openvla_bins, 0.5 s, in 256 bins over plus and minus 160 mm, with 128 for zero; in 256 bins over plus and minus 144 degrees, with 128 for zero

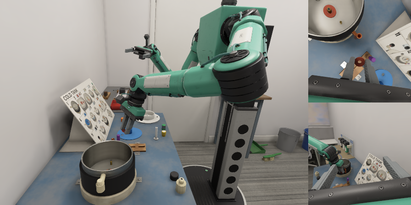R -109 -288 951, -41 36 -84, -89 -36 28, 110. L -124 116 701, -35 90 25, -64 -43 64, 23. Base. Camera 471, 4 -95 -32

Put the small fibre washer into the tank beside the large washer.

128 128 128 128 128 128 255 103 130 52 135 107 114 45 128 128 128
